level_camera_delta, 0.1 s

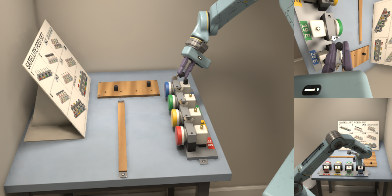R 117 548 1148, -48 72 -50, -77 -62 -15, 15. Base. Camera 692, 0 49 87, 100 1 0

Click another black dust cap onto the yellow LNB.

R514501440463525474485 B500500500
